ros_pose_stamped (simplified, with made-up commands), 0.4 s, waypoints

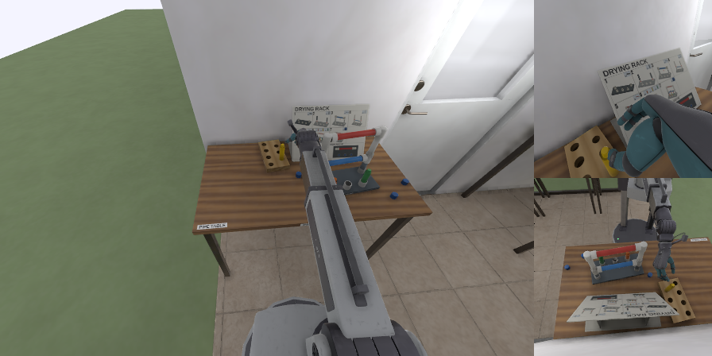R 837 159 194, 43 57 -70, 79 -61 -1, 41, tips 15 19 122, 24 75 123, 6 76 123, -9 31 78, -19 32 71. Base. Camera 33 181 776, 67 8 -74, 12 -99 0
pose: {position: {x: 0.8372, y: 0.1592, z: 0.1936}, orientation: {x: -0.828, y: -0.405, z: -0.345, w: 0.176}}
gripper: {position: 0.0412}
thumb: {thumb_x: 0.0150, thumb_y: 0.0193, thumb_z: 0.1222}
index: {index_x: 0.0236, index_y: 0.0752, index_z: 0.1228}
middle: {middle_x: 0.0058, middle_y: 0.0757, middle_z: 0.1229}
ring: {ring_x: -0.0089, ring_y: 0.0311, ring_z: 0.0778}
little: {little_x: -0.0190, little_y: 0.0319, little_z: 0.0708}
base: {forward: 0.0000, left: 0.0000, turn_left: 0.000}

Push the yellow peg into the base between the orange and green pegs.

pose: {position: {x: 0.8465, y: 0.1698, z: 0.1467}, orientation: {x: -0.831, y: -0.402, z: -0.345, w: 0.169}}
gripper: {position: 0.0410}
thumb: {thumb_x: 0.0151, thumb_y: 0.0190, thumb_z: 0.1222}
index: {index_x: 0.0234, index_y: 0.0753, index_z: 0.1228}
ring: {ring_x: -0.0085, ring_y: 0.0311, ring_z: 0.0777}
little: {little_x: -0.0187, little_y: 0.0323, little_z: 0.0712}
